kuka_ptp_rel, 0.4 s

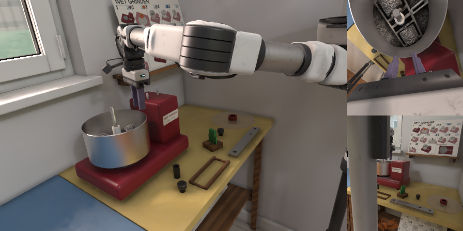R joints -41 103 89 87 78 92 -96, 804 -29 242, 1 1 -100, 77 -64 1, 36. Torso joints 644. Base. Camera 447 638 498, 31 -87 -38, -95 -30 -8

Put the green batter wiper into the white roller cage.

PTP_REL {A1 -3.84, A2 1.36, A3 -5.47, A4 16.71, A5 -2.26, A6 0.58, A7 11.76}
